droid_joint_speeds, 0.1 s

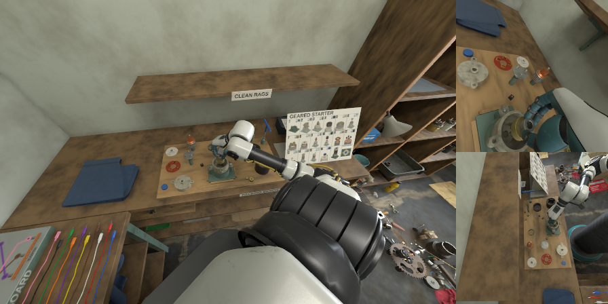R joints -10 50 124 37 -68 21, 408 -359 163, 0 -1 -100, 99 10 0, 15, tips 15 33 124, 25 63 125, 6 63 125, -10 41 57, -22 41 51. Torso joints 424. Base. Head -44 49. Camera 47 -60 724, 47 -46 -75, -69 -72 0

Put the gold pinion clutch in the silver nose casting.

[-0.03, 0.01, -0.01, 0.00, 0.04, 0.01, 0.99, 0.000, 0.000, 0.000, 0.000, 0.000, 0.000, 0.000, 0.000, 0.000, 0.003, 0.016, -0.012, 0.000, 0.000, 0.000, 0.000, 0.000, 0.000, 0.00, 0.00, 0.00]
